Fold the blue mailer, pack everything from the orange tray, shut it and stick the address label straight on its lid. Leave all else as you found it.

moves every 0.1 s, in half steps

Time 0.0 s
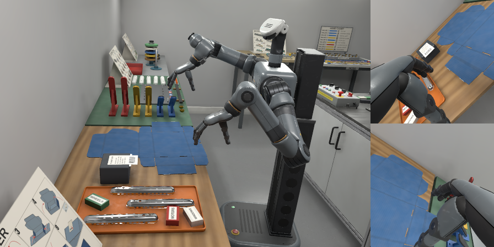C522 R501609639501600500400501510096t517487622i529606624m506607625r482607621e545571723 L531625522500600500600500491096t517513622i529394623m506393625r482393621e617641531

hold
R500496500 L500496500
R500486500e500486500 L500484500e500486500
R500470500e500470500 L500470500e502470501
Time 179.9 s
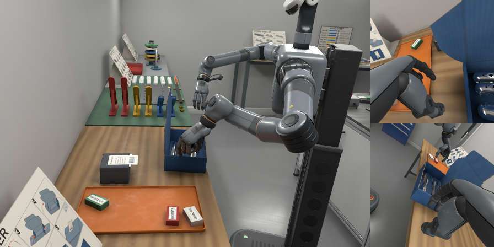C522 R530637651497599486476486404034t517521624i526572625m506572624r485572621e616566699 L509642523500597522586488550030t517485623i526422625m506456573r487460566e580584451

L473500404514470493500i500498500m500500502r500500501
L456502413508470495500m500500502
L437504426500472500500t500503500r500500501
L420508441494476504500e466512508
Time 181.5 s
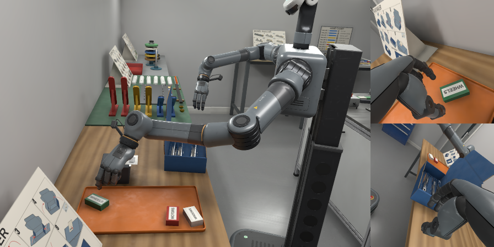C522 R530637651497599486476486404034t517521624i526572625m506572624r485572621e616566699 L440647477480598509536499593037t517491624i527417625m506456575r487460567e549595474

L471500488
L496500496
hold
hold
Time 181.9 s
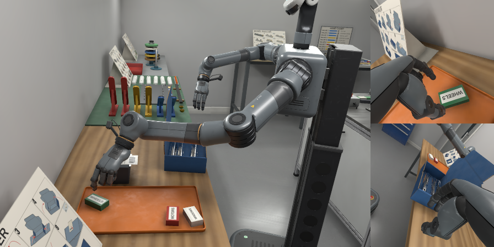C522 R530637651497599486476486404034t517521624i526572625m506572624r485572621e616567699 L438647476479597508535500594037t517491624i527417625m506456575r487460567e546595476

hold
hold
L498500502
L500500502
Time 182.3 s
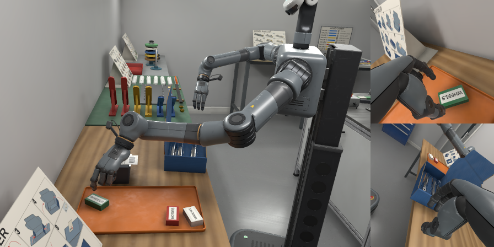C522 R530637651497599486476486404034t517521624i526572625m506572624r485572621e616567699 L438647476479597508535500594037t517491624i527417625m506456575r487460567e546595476

hold
hold
hold
L484540499
L470578500
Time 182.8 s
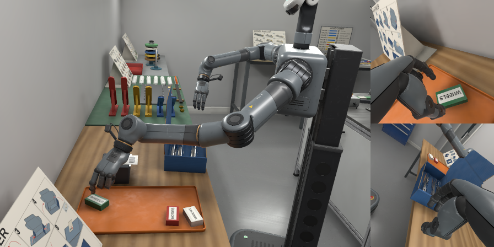C522 R530637651497599486477486404034t517521624i526572625m506572624r485572621e616567699 L436653476479597508535500594037t517491624i527417625m506456575r487460567e545596479

L468586504
L476572504
L486554503
L494536504
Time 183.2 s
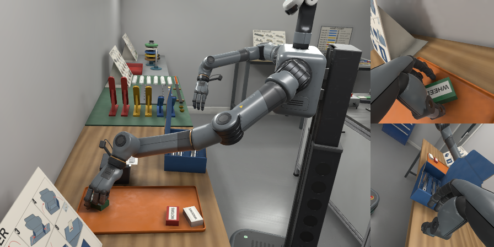C522 R530637651497599486476486404034t517521624i526572625m506572624r485572621e616566699 L431667477479598508535500594037t517491624i527417625m506456575r487460567e539600491

L496518502
hold
hold
Lt501499500
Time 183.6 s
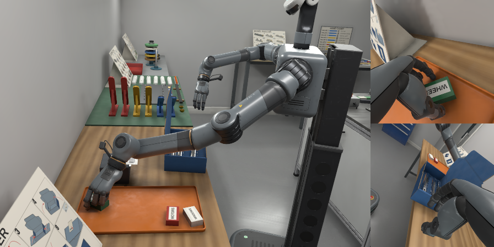C522 R530637651497599486476486404034t517521624i526572625m506572624r485572621e616566699 L431668477479597508535500594038t516491624i527417625m506456575r487460567e538600493

Lt501496500i500503500
Lt501495500i500505500
hold
Li500505500
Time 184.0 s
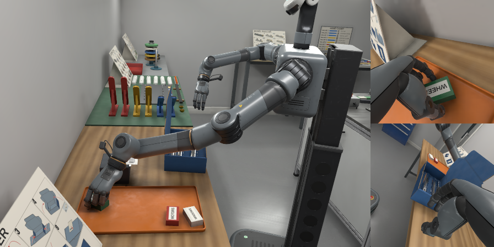C522 R530637651497599486476486404034t517521624i526572625m506572624r485572621e616567699 L431668477479597508535499594035t516491623i526422625m506456575r487460567e538600493

Li500505500
Li500505500
Lt501495500i500505500
Li500505500
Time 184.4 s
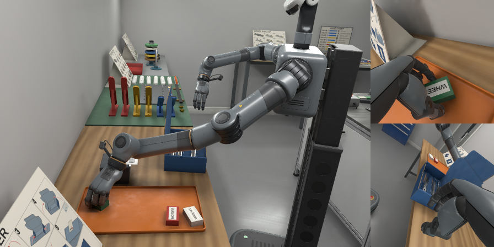C522 R530637651497599486476486404034t517521624i526572625m506572624r485572621e616567699 L431668477479597509535499594031t516490623i526428625m506456575r487460567e538600493

Lt501494500i500505500
Li500505500
Lt501494500i500506500
Li499506500
Lt501498500i500502499
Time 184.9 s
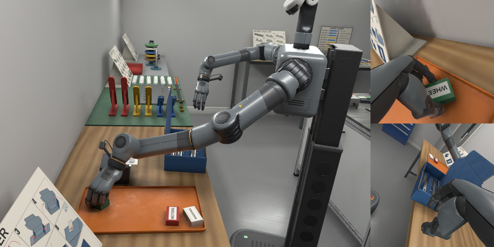C522 R530637651497599486476486404034t517521624i526572625m506572624r485572621e616567699 L431668477479597508535500594027t517488623i525433626m506456575r487460567e538600493

Lt501492500i500507498m500500499r500500499
Lt501485499i499513496m500500497r500500497
Lt501482498i499516495
Lm500500497r500500497
L502500498t502481497i499516495m500500497r500500497
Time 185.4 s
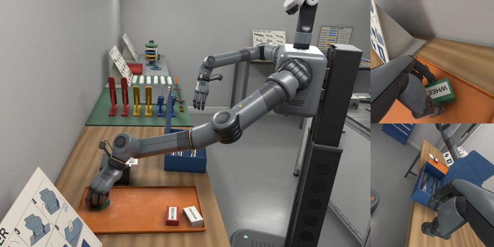C522 R530637651497599486476486404034t517521624i526572625m506572624r485572621e616567699 L431668477479597508535499594025t516487624i525434625m506456572r487460564e538600493

L502490498m500500497r500500497
L500480498m500500497r500500497
L502468500t502487499i499512497m500500497r500500497
L510454497t502492500i499508498m500500497
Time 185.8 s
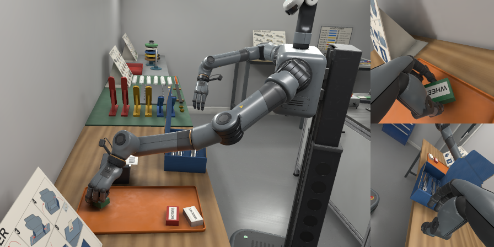C522 R530637651497599486476486404034t517521624i526572625m506572624r485572621e616567699 L431664477479597508535500594024t515486623i525434625m506456568r487460560e539599490

L522442497t502491499i499509497m500500497r500499498e522484446
L544442503502506498500t503489499i499511497m500500497r500499498e541484427
L569448515504514498500t503487499i499512497m500499498e560486414
L586462528506524496500t503485498i499514496r500499499
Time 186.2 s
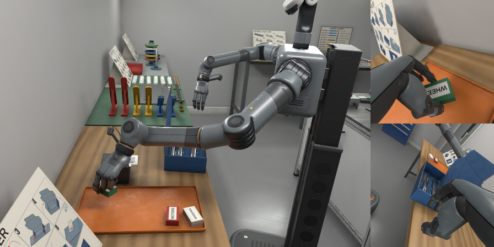C522 R530637651497599486476486404034t517521624i526572625m506572624r485572621e616566699 L440652478479597509539499592025t516486624i525434625m506456564r487459558e548597476

L595474538506530494500t502484498i499515495
L595482544506532494500t502482497i499517494r500499499
L595484546506530494500
L595486544508530493500e564460446
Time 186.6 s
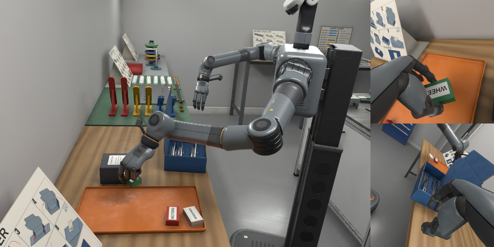C522 R530637651497599486476486404034t517521624i526572625m506572624r485572621e616567699 L457648486485598515556496583025t515486623i525434625m506455564r486458557e564592461

L597486544508530493500i499516495e561450450
L597484543506530494500
L595484544506530494500
L595484544508530493500
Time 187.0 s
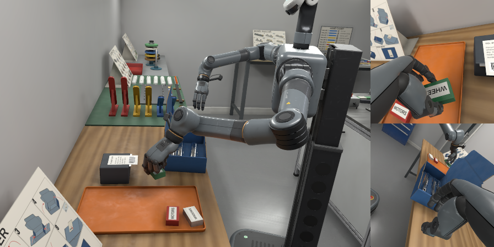C522 R530637651497599486476486404034t517521624i526572625m506572624r485572621e616567699 L478645496493597521573491568025t515486623i525434625m506455564r486458556e576582451

L595486546508530493500
L592486550506530496500e545448481
L584486556506530496500t505483498e533458488
L567490574504528496500e510484495
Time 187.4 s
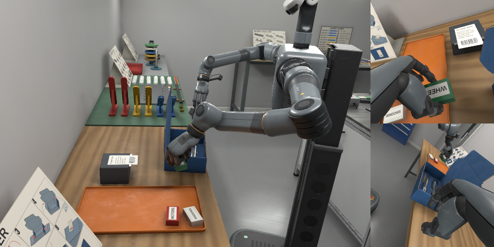C522 R530637651497599486476486404034t517521624i526572625m506572624r485572621e616566699 L500642509502596526587485547025t515486623i525434625m506455564r486458556e586571447

L550494589502524500500e484512505
L527498600500518504500
L511502605500514504500
L503502608500514504500
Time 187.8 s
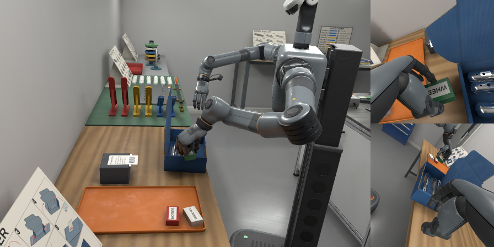C522 R530637651497599486476486404034t517521624i526572625m506572624r485572621e616566699 L507642526504597526593487535025t517486624i525434625m506455564r486458556e579580450

L501500608500514506500
L501500608500512506500
L501500608500512506500
L501502608500512506500
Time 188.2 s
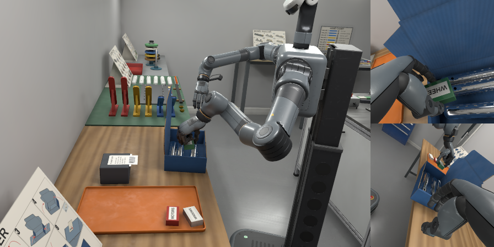C522 R530637651497599486476486404034t517521624i526572625m506572624r485572621e616566699 L507643553502597525596491526025t517486624i525434625m506455564r486458556e566599463

L499502606498512506500
L499502606498512506500e444542584
L501502606500512506500e448532584
L501502606500512506500e454528587
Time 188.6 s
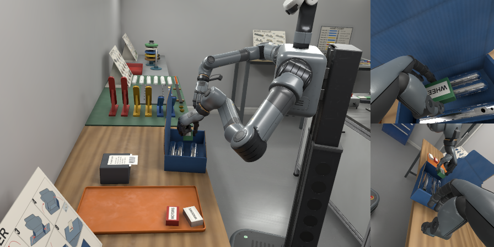C522 R530637651497599486476486404034t517521624i526572625m506572624r485572621e616566699 L507643573500597523598495518025t517486624i525434625m506455564r486458556e554609482

L503502604498512506500e460524589
L503500596500512506500e468514582
L502500582500510504500e475508568
L499500548t502482498
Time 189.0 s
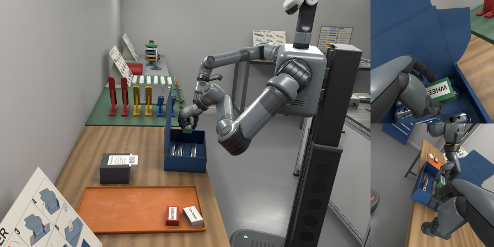C522 R530637651497599486476486404034t517521624i526572625m506572624r485572621e616566699 L507644597498598522600500509025t517486624i525434625m506455564r486458556e547613500

hold
L500498498
hold
hold
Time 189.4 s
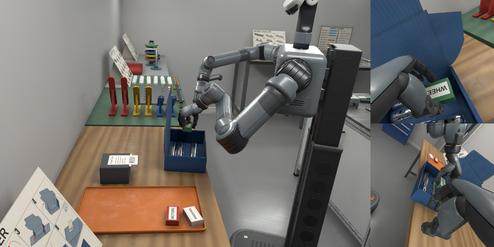C522 R530637651497599486476486404034t517521624i526572625m506572624r485572621e616566699 L507644599498597522600500509025t516486624i525434625m506455564r486458556e546613502

hold
L504532504
L508564505
L508576503
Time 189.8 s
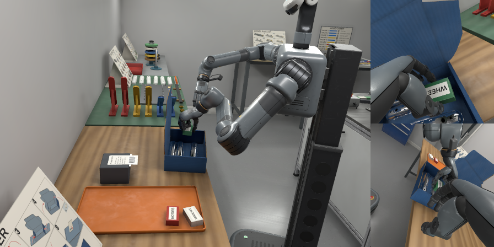C522 R530637651497599486476486404034t517521624i526572625m506572624r485572621e616566699 L508649599498597522600500509025t516486624i525434625m506455564r486458556e548615502

L504568502e514510497
L504554502
L502536500
L500516500
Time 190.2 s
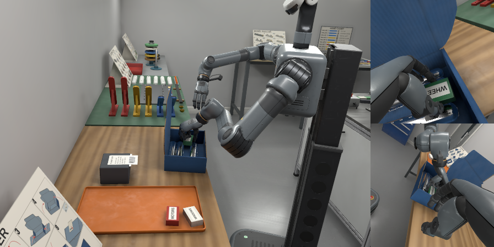C522 R530637651497599486476486404034t517521624i526572625m506572624r485572621e616566699 L509662600498598522600500508025t516486624i525434625m506455564r486458556e551617502

L500504500
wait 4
L502498500
hold
hold
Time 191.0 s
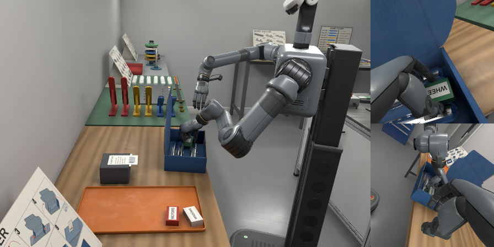C522 R530637651497599486476486404034t517521624i526572625m506572624r485572621e616566699 L509663599498597522600500508025t516486624i525434625m506455564r486458556e551617502

L500498498
Lt504482497
L500500500
L500504500
L500508500
hold
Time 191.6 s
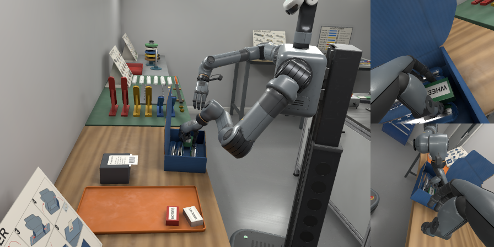C522 R530637651497599486476486404034t517521624i526572625m506572624r485572621e616566699 L508664599498597522600500509025t516486624i525434625m506455564r486458556e551617502

hold
Lt503487498i499512496
Lt501496500i500504499
Lt500501500i500499500
Lt500502500i500499500
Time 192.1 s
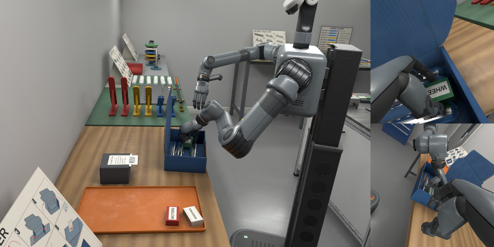C522 R530637651497599486476486404034t517521624i526572625m506572624r485572621e616566699 L508665599498597522600500508026t516487624i525432625m506455564r486458556e551617502

Lt500502500i500499500
Lt500502500i500499500
Lt500505500i501494500m500500502r500501502
Li501489499m500501505r500501505
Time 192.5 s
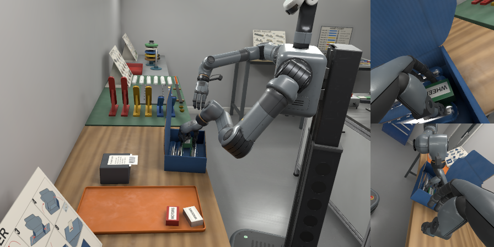C522 R530637651497599486476486404034t517521624i526572625m506572624r485572621e616566699 L509665599498597522600500508031t516489624i526429625m506455564r487458557e551617502

Lt501502500i501490499m500502507r500501505
Lt501498500i501496500m500501507r500501506
L500496500t501495500i500501500m500500505r500501505
L500476500492500503500t500494500m500499504r500501504
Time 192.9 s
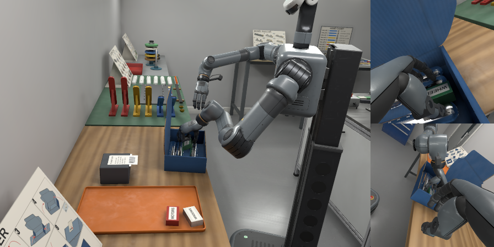C522 R530637651497599486476486404034t517521624i526572625m506572624r485572621e616566699 L509664599498597522600500508034t517489624i526421625m506457573r487460564e551617502

L500452500484500505500
L502430498474500506500m500500501r500500501e466480532
L503420488468500506500e462476533
L501430456476500502500e478478496
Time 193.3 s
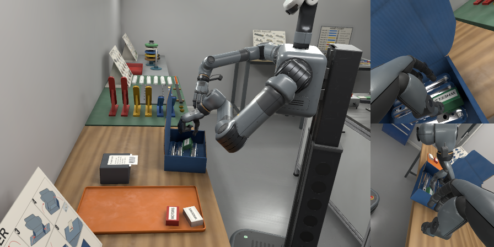C522 R530637651497599486476486404034t517521624i526572625m506572624r485572621e616566699 L509651598494600506600505508030t517485624i526422625m506456575r487460566e545614507

R504500494 L503450422486498495500e497484450
R521508456504500506500 L503474400493498492500e514484419
R541520419509500509500 L503488392499498492500e527482402
R551524402509500511500 L504494389501498492500e537474397
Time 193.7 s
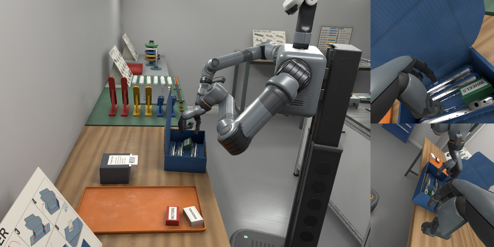C522 R534639643494599489477488403034t517521624i526572625m506572624r485572621e618565699 L509644579498600501600501509030t517485624i526422625m506456575r487460566e548610492

R551524400507500512500 L504496389499498490500e543466399
R550526402507498512500 L503496392499498490500e549456400
R548524409507498512500 L503496400499498492500e550450408
R534514434505500510500 L503498430500498494500e536460437
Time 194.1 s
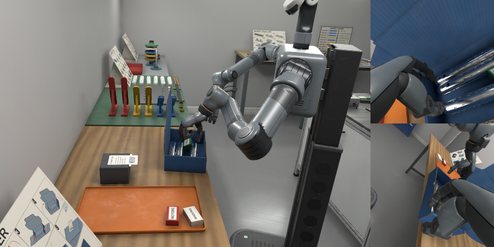C522 R544644622486599495478492403034t517521624i526572625m506572624r485572621e620567699 L511643555505600501599495510030t517485624i526422625m506456575r487460566e558601470

R519508461502500506500 L501498460
R510506477500498504500e506526498 L498498476500498498500
R509506481e508532495 L501500480
R512508471500496504500e517562489 L501500478500500498500
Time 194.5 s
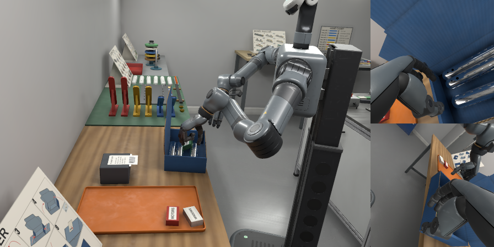C522 R548646615483598496479492402034t517521624i526572625m506572624r485572621e621573698 L511642548507600501599493511030t517485624i526422625m506456575r487460566e562596464

R514506463502494504500e540620469 L500500476500500498500
R510504477502500504500e572660441 L500498476
R507504489502504504500e580662412 L502500476500498498500
R509506491504504504500e573648389 L502500476
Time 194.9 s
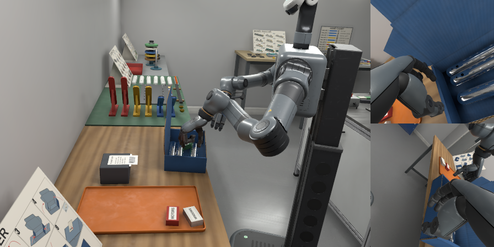C522 R550647609480598496481492402034t517521624i526572625m506572624r485572621e633602687 L511642543508600502599492512030t517485624i526422625m506456575r487460566e565592460

R512514473504504504500e561634366 L501498458500500496500
R518528445506502506500e544598379 L501498432500500494500e545446457
R515536423507500510500e522554416 L502498412502498494500e575464457
R502548412505500514500 L503498400501496492500e589462460
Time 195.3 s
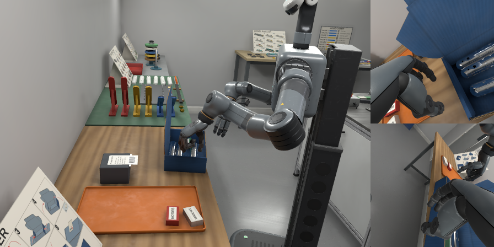C522 R553652599476597500479495402034t517521624i526572625m506572624r485572621e643623663 L512642530512599502599488512030t517485624i526422625m506456575r487460566e575584452

R490558414503500514500 L501498394499496492500e582442464
R481560423501500514500 L495500392e578442473
R478550439501498512500 L487504393498498500500
R478528465 L479508393498496506500
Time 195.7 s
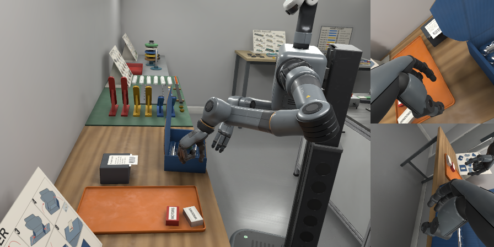C522 R549664583467594502480495402034t517521624i526572625m506572624r485572621e641629652 L511642507516599503598484513030t517485624i526422625m506456575r487460566e593574446

R475510490 L475510393497494510500
R474502502498500502500 L473512396497496512500
R474502502 L469514398497496512500e542502501
R474500500 L469516398497496510500e526496500
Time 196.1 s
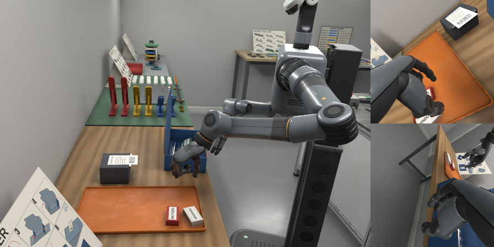C522 R544666582466594501480494402034t517521624i526572625m506572624r485572621e636630651 L505644485508600502598492516030t517485624i526422625m506456575r487460566e605575446

R474500500 L471516400497496510500
R472500502 L474514406497496510500
R476500502r500501500 L477510421497496508500
R486498503 L487506459
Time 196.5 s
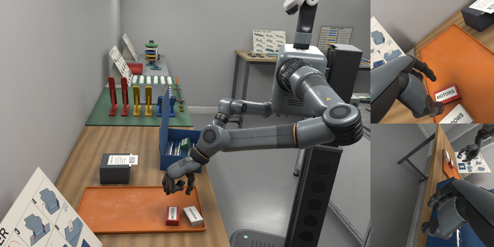C522 R539666582466594501481494402034t517521624i526572625m506572624r485572621e631631651 L499647465501600500598499519030t517485624i526422625m506456575r487460566e608575447

L495500488500500502500
Rr500501501 L500498500500500502500
R500500500
L500500502
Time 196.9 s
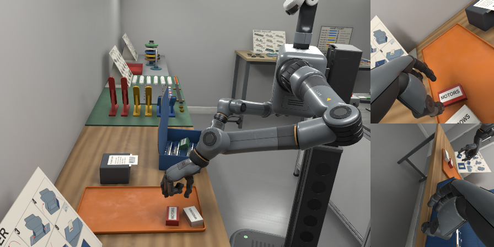C522 R538665582465594501481494402034t517521624i526572625m506572624r485573621e631631651 L499647463500600500598500519030t517485624i526422625m506456575r487460566e608576447

hold
hold
L500502502
L498502502
hold
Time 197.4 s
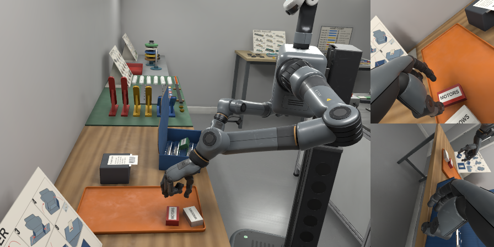C522 R538665582465594501480494402034t517521624i526572625m506572624r485572621e631631651 L498647464500600500598500519030t517485624i526422625m506456575r487460566e608576447

Rr500500499
hold
Lt500502500i500498500
R492500501 L494528502500504500500t500504500i500496500
R484500501 L486568507500508500500
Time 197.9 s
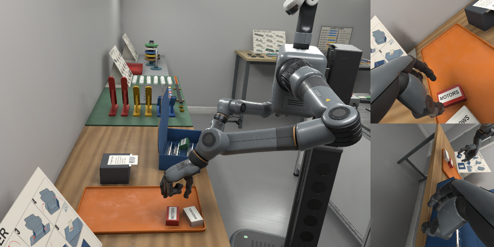C522 R538666582465594501480494402034t517521624i526572625m506572624r485572620e630631651 L498649464500600500598500518032t517487624i527420625m506456575r487460566e607577447

R503490510 L484584507500508500500
R536476524r500500501 L488578507500506500500
R551466547498500496500e552480531 L496558504e489534511
R547462567497500492500 L502538504
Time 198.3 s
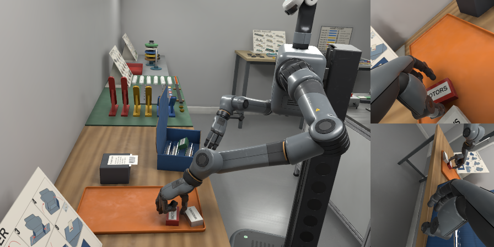C522 R541662586466594501480494402034t517521624i526572625m506572624r485573621e636629655 L495665464501600500599499514035t517489623i527418625m506456575r487460566e602586449

R526462584495500490500 L502520502
R506466594495500488500 L500510500
R497468596495500486500e504466552
R495468597495500486500e501468544
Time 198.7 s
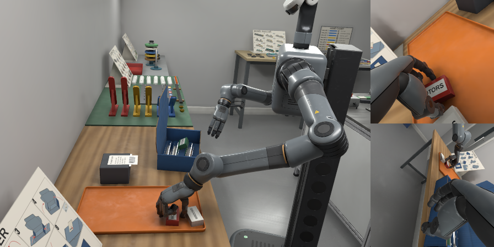C522 R546654607474596497479492402034t517521624i526572625m506572624r485572621e640621667 L495668465500600500599500514035t517489623i527419625m506456575r487460566e602588450

R497466596493500486500e499468542
R497466596493500486500e497470538 L500502500i500499501
R495466599495500486500e494472532
R495468599495500486500
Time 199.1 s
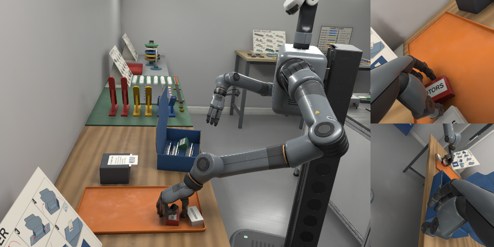C522 R546647625482598493479489403034t517521624i526572625m506572624r485572621e640615675 L495668465500600500599500514035t517489623i527419625m506456575r487460566e603588450

R495468597495500486500
R495468597495502486500 Li500498500
R495468597495502486500
R494468595495500486500
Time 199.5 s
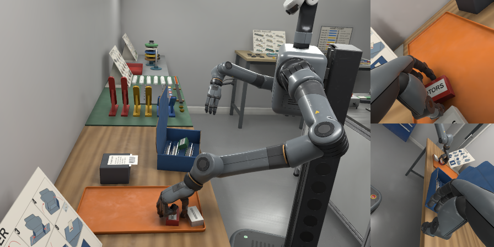C522 R545640645491599489477487404034t517521624i526572625m506572624r485572621e638609681 L495668465500600500599500514035t517489623i527419625m506456575r487460566e603588450

R494476567495500490500 Li500497500
R496490528
hold
hold
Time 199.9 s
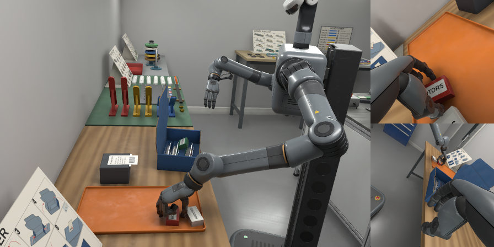C522 R545636657496599486476485404034t517521624i526572625m506572624r485572621e635607683 L495668465500600500599500514035t517489623i527418625m506456575r487460566e603588450

R500500498
hold
hold
R498502498
hold
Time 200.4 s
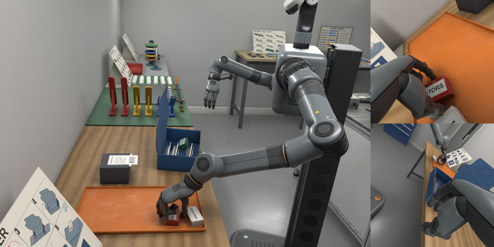C522 R545636657496599486476486404034t517521624i526572625m506572624r485572621e635607683 L495668465500600500599500514036t517489623i527418625m506456575r487460566e603588450

R498500500 Li500498499
hold
Li500499500
Lt500496500i500504500
Lt500495500i499505501
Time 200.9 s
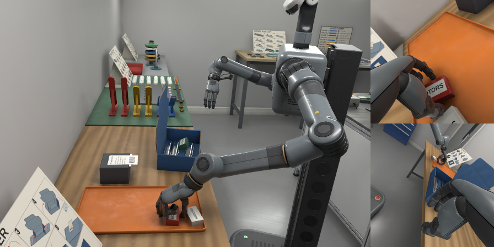C522 R545636657496599486476486404034t517521624i526572625m506572624r485572621e635607683 L495668465500600500599500514034t517488624i527419625m506456575r487460566e602588450

hold
Lt500497500i499505500
Lt500502500i499505500
Li499505500
